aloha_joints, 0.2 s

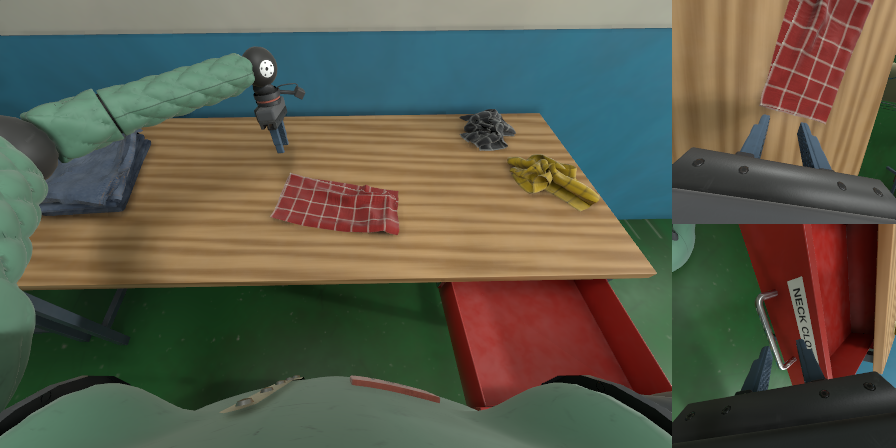R joints 18 98 -123 129 -75 -61 55, 90 -552 750, 69 1 -73, 73 -3 69, 34. L joints 74 38 -82 89 93 -89 -46, 808 156 950, -22 -15 -96, -97 11 21, 40. Torso joints 750. Base. Head 0 54. Camera 132 -4 1499, 58 0 -82, 0 -100 0
[1.291, 0.670, -1.429, 1.559, 1.620, -1.559, -0.798, 0.36, 0.312, 1.712, -2.142, 2.246, -1.317, -1.066, 0.955, 0.31, 0.750, 0.000, 0.000, 0.000, -0.001, 0.949]

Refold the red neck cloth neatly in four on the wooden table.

[1.291, 0.670, -1.429, 1.559, 1.620, -1.559, -0.798, 0.36, 0.321, 1.822, -2.082, 2.317, -1.289, -0.944, 0.973, 0.34, 0.750, 0.000, 0.000, 0.000, 0.001, 0.948]
